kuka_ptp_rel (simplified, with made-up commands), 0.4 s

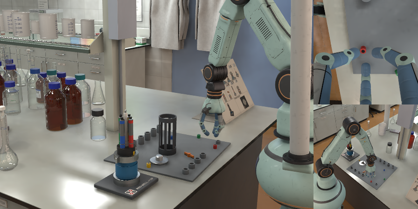R joints 21 30 127 6 19 -1, 349 -138 884, -1 1 -100, 90 -44 -1, 25, tips 0 -21 146, 18 10 146, -18 10 147. Torso joints 313. Base. Camera -303 1311 1446, 52 -81 -27, -84 -54 1

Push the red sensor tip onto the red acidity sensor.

PTP_REL {A1 1.85, A2 4.56, A3 -0.85, A4 0.75, A5 -3.61, A6 -3.37}
GRIP(24.9)
